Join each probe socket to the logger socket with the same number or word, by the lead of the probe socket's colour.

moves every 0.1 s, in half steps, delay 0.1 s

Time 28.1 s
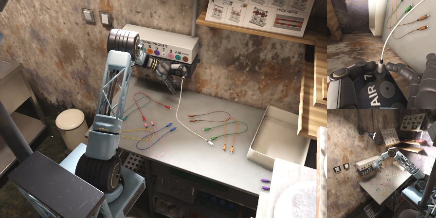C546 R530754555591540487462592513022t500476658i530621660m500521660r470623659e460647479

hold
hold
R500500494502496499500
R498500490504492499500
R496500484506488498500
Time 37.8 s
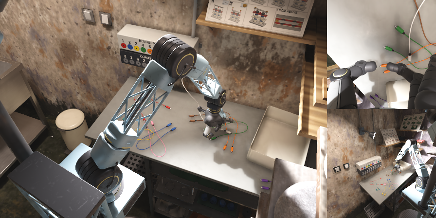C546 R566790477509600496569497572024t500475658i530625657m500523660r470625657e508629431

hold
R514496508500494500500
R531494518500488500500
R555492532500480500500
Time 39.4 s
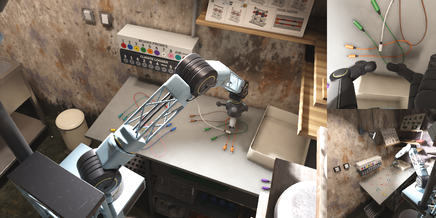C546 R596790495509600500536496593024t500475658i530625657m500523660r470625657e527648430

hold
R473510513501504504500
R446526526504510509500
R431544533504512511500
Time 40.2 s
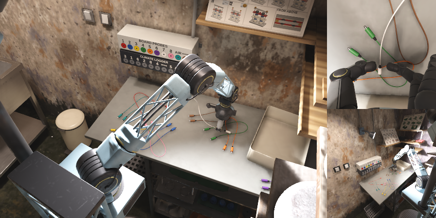C546 R582804502502600503545497589024t500475658i530625657m500523660r470625657e527653436

R552538473
R561514470
R550504474
R536500482
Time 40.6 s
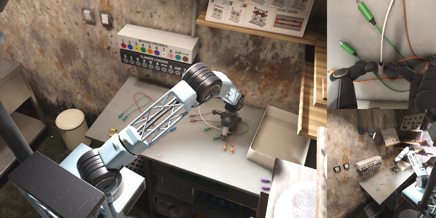C546 R591812497501600503545497589024t500475658i530625657m500523660r470625657e533661435

R525500486
R514500492
R502500499
R482500509
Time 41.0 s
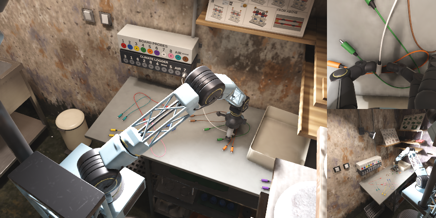C546 R596812495501600503545497589024t500475658i530625657m500523660r470625657e536663432

R468498517
R473498513
hold
hold
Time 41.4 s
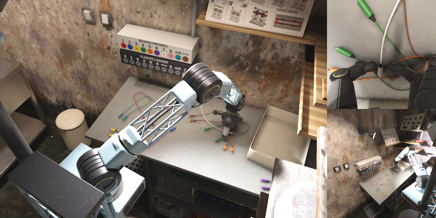C546 R591812497501600503545497589024t500475658i530625657m500523660r470625657e534661434

hold
hold
hold
hold
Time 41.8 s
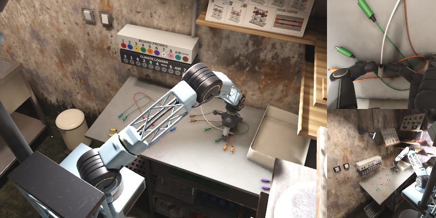C546 R591812497501600503545497589024t500475658i530625657m500523660r470625657e534661434

hold
hold
R502496499
R506492498
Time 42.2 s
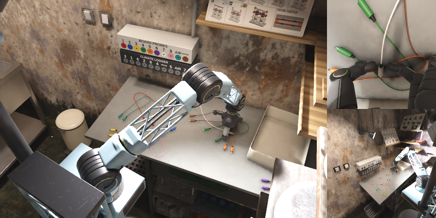C546 R591812497501600503545497589024t500475658i530625657m500523660r470625657e534661434

R511492496
R514498492
R512502493
R507504497
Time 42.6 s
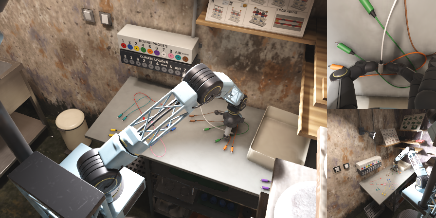C546 R593811496501600503545497589024t500475658i530625657m500523660r470625657e534661433

hold
R500502500
Rt500501500m500498500
Rt500505500m500495500
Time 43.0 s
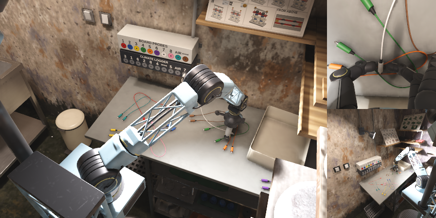C546 R594811496501600503545497589024t500475658i530625657m500523660r470625657e535662433

hold
Rm500495500
Rt500503500m500495500
Rt500503500m500495500
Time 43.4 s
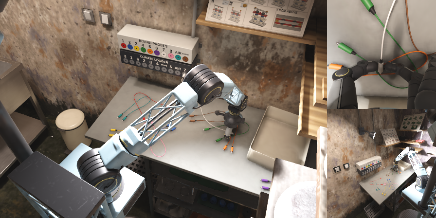C546 R594811496501600503545497589015t500480658i530625657m500517660r470625657e535662433

Rt500503500m500495500
Rt500504500m500495500
Rt500500499m500499500
Rt500507496i500497503m500488493r500496504
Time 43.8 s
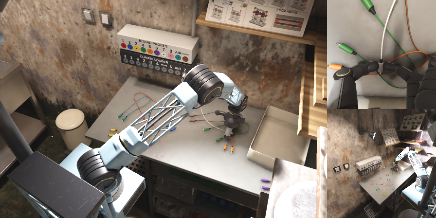C546 R594811496501600503545497589008t500482658i530625657m500513661r470625657e535662433

Rt500514491i500493506m500477485r500493506
Rt500519488i500493506m500471479r500493506
Ri500492506r500492506
Rt500518489i500492506r500492506
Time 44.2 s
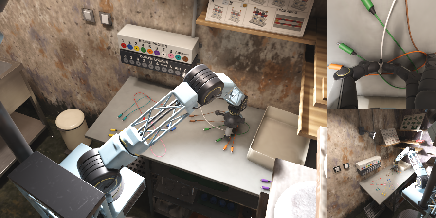C546 R594811496501600503545497589004t500483657i530619662m500511659r470619662e535662433

Ri500492506r500492506
Ri500492505m500472481r500492505
Ri500492505r500492505
Rt500518489i500492505r500492505
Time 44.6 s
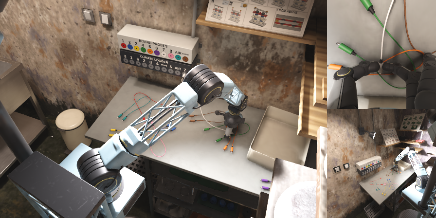C546 R594811496501600503545496589004t500484657i530613666m500511659r470610668e535662433

R499496498i500492505m500472480r500492505
R499488498i500492505r500492505
R499476498i500492505m500471480r500493504
R500464500i500492505
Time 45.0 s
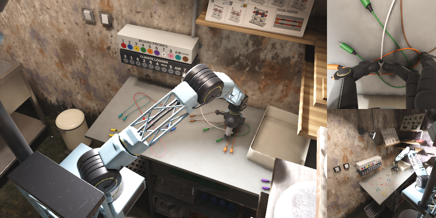C546 R594810495501600503545496589004t500484657i530606671m500511660r470602673e535661432

R500456500i500492504r500497501
R498456501
R500468500r500498501
Ri500497501r500497501
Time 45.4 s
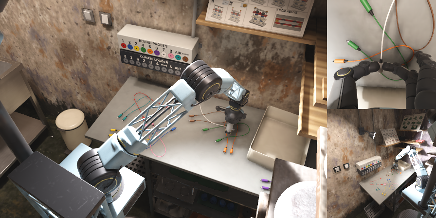C546 R594801496501600503545497589004t500484657i530597675m500511660r470598675e532656431

hold
hold
R498498501
R494494502501496502500
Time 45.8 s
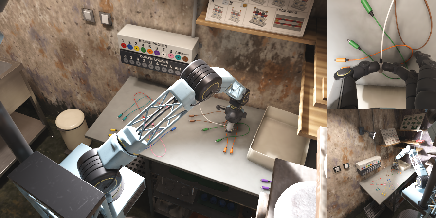C546 R594800496501600503545497589004t500484657i530595676m500511660r470595676e532655431

R488488502499492503500
R480478504500484504500
R469466510500476506500
R451446513501462508500e495470470
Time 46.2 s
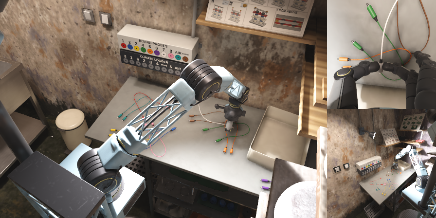C546 R591797496499600503537498593004t500484657i530595676m500511660r470595676e532654429

R431430516501448508500
R415416518505440507500
R403410521509436507500
R398408518514436508500
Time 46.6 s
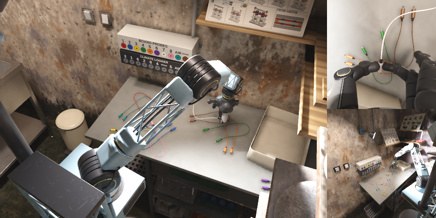C546 R576782500493600504501496600004t500484657i530595676m500511660r470595676e528645423

R393410518518440508500
R391414519521444509500
R388418522524446512500
R389420528526452518500e502480433
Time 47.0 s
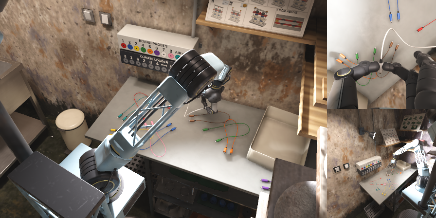C546 R553764504485598512459483590004t500484657i530595676m500511660r470595676e522632411

R390422532530456521500e513494435
R390426538531462524500e524506441
R390430547534466526500e534520448
R390436554539472530500
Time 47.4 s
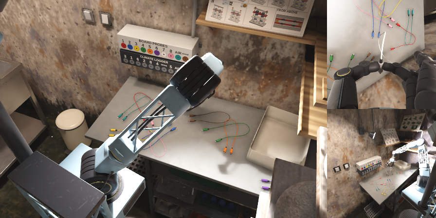C546 R530747512467591525439459568004t500484657i530595676m500511660r470595676e522628399

R390442558544478535500
R390446560546482542500e560562468
R392450564548484546500e553560492
R389454569547484550500e557574514
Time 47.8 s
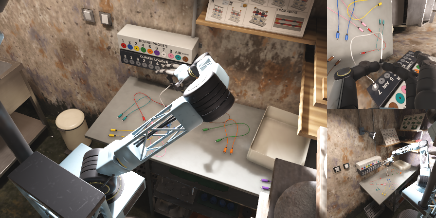C546 R506735524442570542443428541004t500484657i530595676m500511660r470595676e532637390

R400462573546486551500e562592534
R446490581532490537500e554594556
R494516588516496519500e539584573
R519526587e523566575
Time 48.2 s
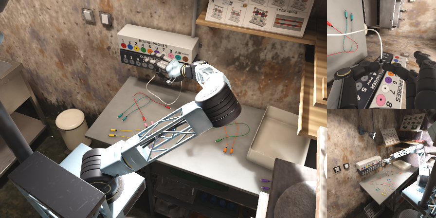C546 R490729540423539550464408516004t500484657i530595676m500511660r470595676e541652398

R527522575e509548567
R523512558e503530551
R517506543e499520537
R509502522e500510517
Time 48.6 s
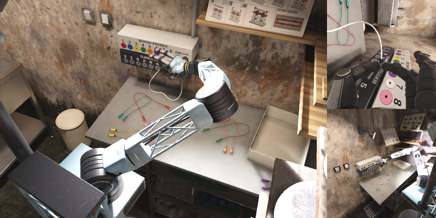C546 R495733554422537550466407514004t500484657i530595676m500511660r470595676e544662412

R505502507e500502504
hold
hold
R497482508500502500500
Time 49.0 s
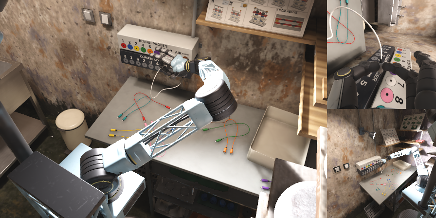C546 R496733556422537551466407514004t500484657i530595676m500511660r470595676e544663414

R494466517500504500500
R494458528500504500500
R495464536500504500500
R499478537
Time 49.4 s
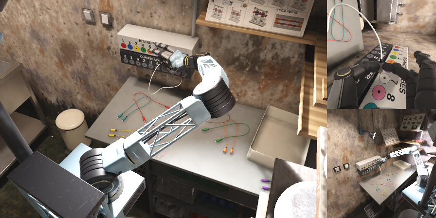C546 R495727560423537553466407515004t500484657i530595676m500511660r470595676e542661415

R500490528500502500500
R502498521
R502502516
R501504513
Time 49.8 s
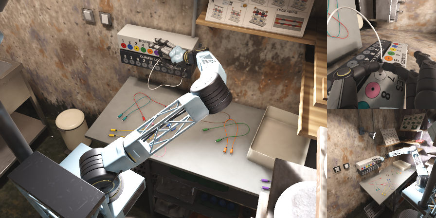C546 R495725566424537553466407516004t500484657i530595676m500511660r470595676e540661420

R500502511
R497502510
R497502510
R499502509
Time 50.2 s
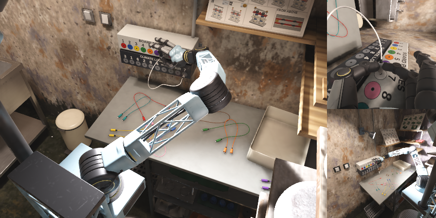C546 R495725568424537553466407516004t500484657i530595676m500511660r470595676e540662422

R504500509
R505498509502504499500
R510498509
R513498506502506499500
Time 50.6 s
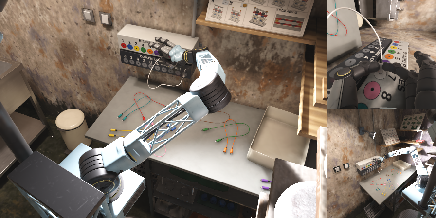C546 R495725569425537555466407516004t500484657i530595676m500511660r470595676e540662422

R512498508502506499500
R512498508
hold
hold
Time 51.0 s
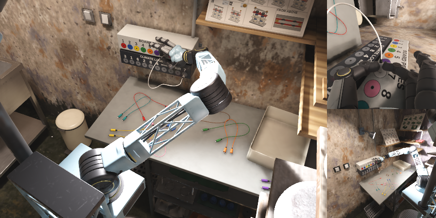C546 R496725569426536557466407516004t500484657i530595676m500511660r470595676e541662421

R510498509
hold
hold
R506500504
R500500500500500500500t500514492m500477485
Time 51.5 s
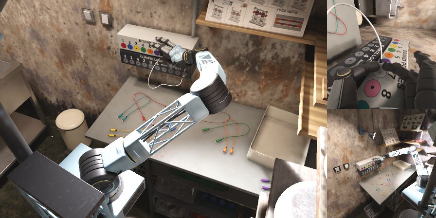C546 R496725569426536557466407516004t500484657i530595676m500511660r470595676e541662421

R500500500t500505498m500491496
R500500500t500499500m500499500
Rm500501500
Rt500499499
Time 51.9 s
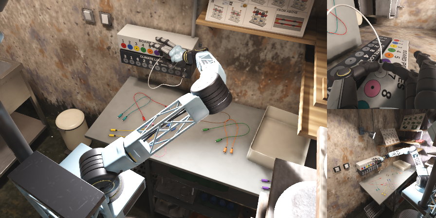C546 R496725569426536557466407516006t500483658i530595676m500512661r470595676e541662421

Rt500499499m500500499
Rt500497499m500502499
Rt500493500i500510495m500508499r500510495
Rt500492500i500519489m500509499r500517491
Rt500496501i500520488m500507500r500517490
